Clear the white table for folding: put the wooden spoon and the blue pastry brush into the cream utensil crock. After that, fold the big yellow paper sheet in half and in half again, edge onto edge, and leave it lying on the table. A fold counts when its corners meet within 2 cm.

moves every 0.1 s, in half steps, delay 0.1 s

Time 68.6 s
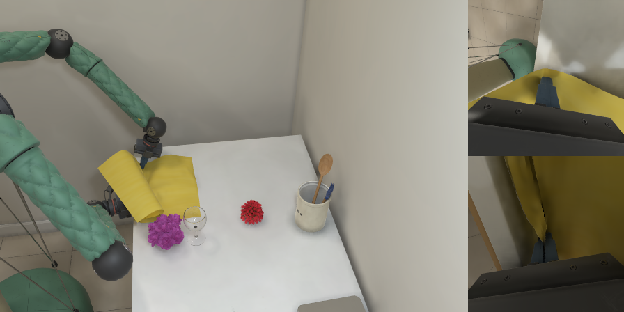C542 R416856572594505534505400501002e409792453 L399861623463592489592538511000e324735667

hold
hold
hold
hold
hold
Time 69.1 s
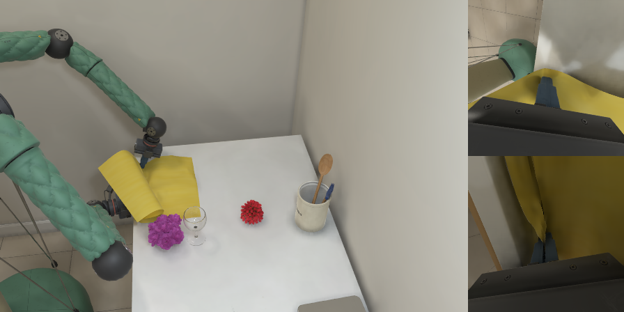C542 R416856572594505534505400501002e409792453 L399861623463592489592538511000e324735667

hold
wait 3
L501482506
L507462508
L519444512499500498500
L527436519498500497500
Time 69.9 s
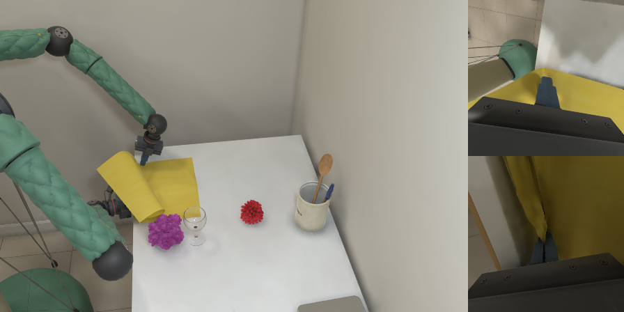C542 R417856572594505534505400501002e409792452 L401856624464593490592537511000e324733668

L545428534495500496500
L562424547493500492540
L564424555491500492540
L560422560490498490540
L554422561490498490540
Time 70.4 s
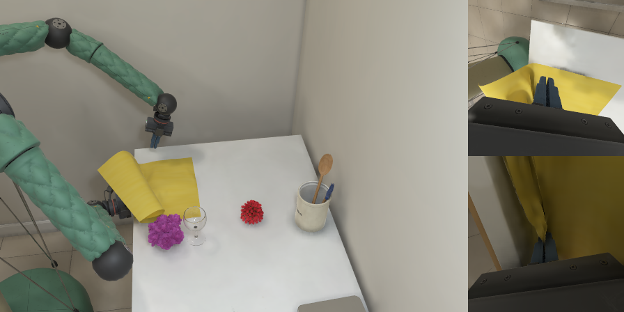C542 R417856572594505534505400501002e409792452 L415839635469594484594533509014e324726670

L545428557490498490540e503484498
L534442547491500492540
L523456535494500494540
L510478517496500498526
hold
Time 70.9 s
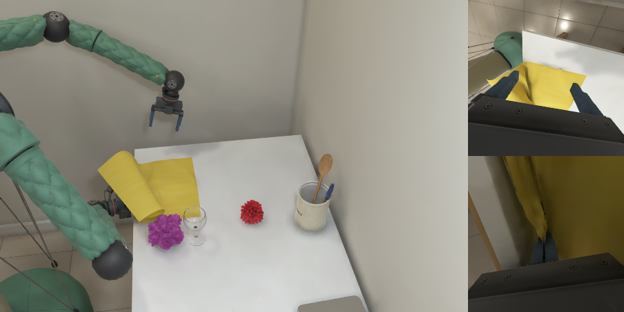C542 R417856572594505534505400501002e409791453 L425824647475594477596527507110e323720673

hold
hold
L496496500
hold
L495494499
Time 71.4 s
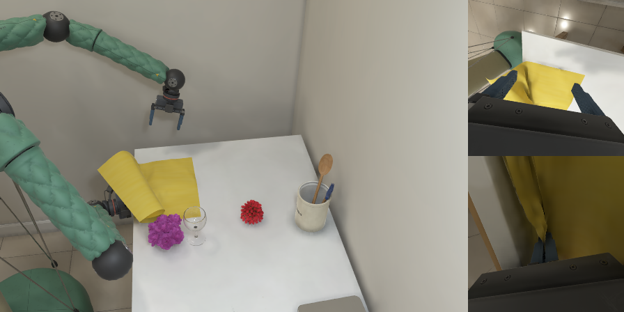C542 R417856572594505534505400501002e409791453 L425824648475594476596527507110e323720673

hold
hold
hold
R498484501497500506500
R499470503496500514500
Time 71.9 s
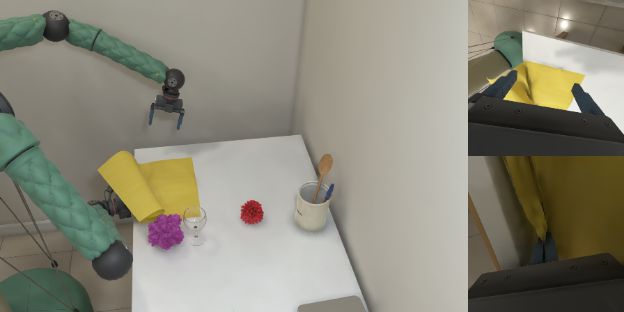C542 R417856572594506534505400501002e409791453 L425824647475594476596527507110e322720673

R503460505495500524500
R505458504494500529500
R507462505492500535500
R506470503492500535500e537456492
R506474503492500535500
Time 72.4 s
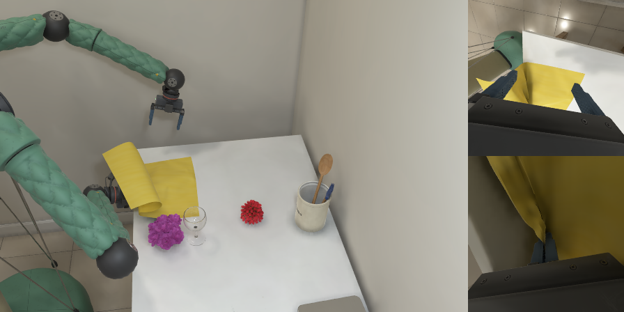C542 R418847573590530533529405507002e415784449 L425824647475594476596527507110e322720673

R506476503492498535500
R506476503493500536500
R504476502493500536500
R504476502493500536500
R505474501492500535500
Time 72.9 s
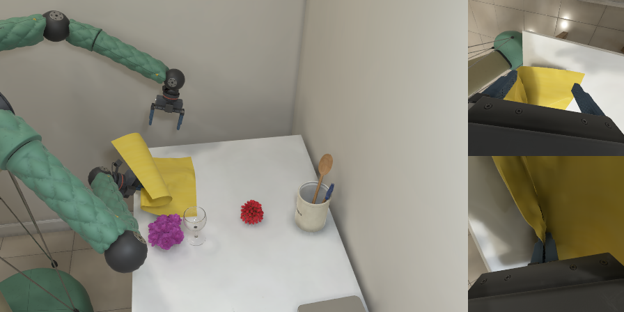C542 R420841573574560530559421513002e424770446 L425824647475594476596527507110e322720674

R504474502492500535500
R503478501493500532500
R501482502493500525500
R501484502497500518500
hold
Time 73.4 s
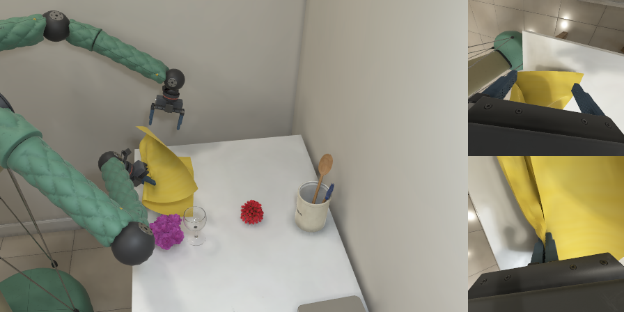C542 R422837574558577526576437517002e429761445 L425824647475594476596527507110e322720674

R497494499499500503500
L496496498
hold
hold
hold
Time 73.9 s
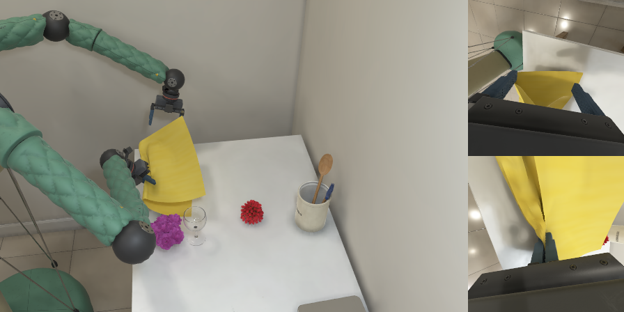C542 R422836574556579526578440517002e430760445 L425824647475594476596527507110e322720674

hold
R496498498
hold
hold
R497496499
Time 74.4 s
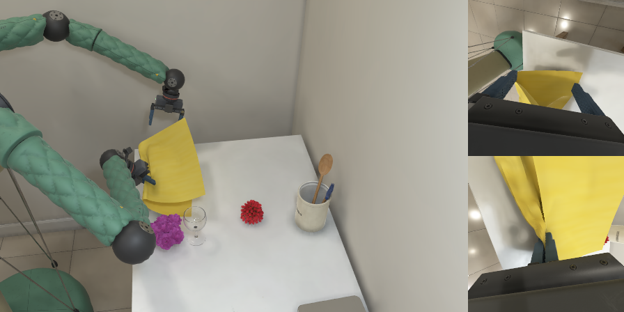C542 R422836574556579526578439517002e430760445 L425824647475594476596527507110e322720674

hold
hold
hold
hold
hold
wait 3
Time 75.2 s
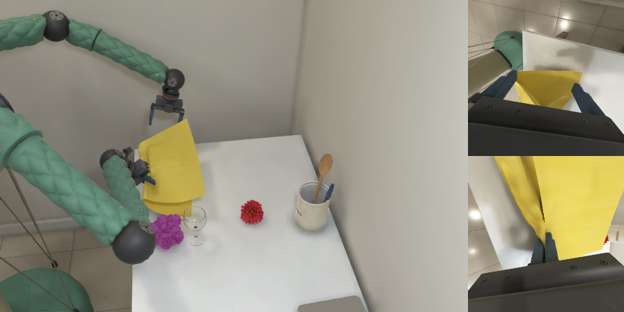C542 R422836574556579526578439517002e430760445 L425824647475594476596527507110e322720674

hold
hold
hold
L492478498501502506460
L486456492502504515460
L482432480501504525460
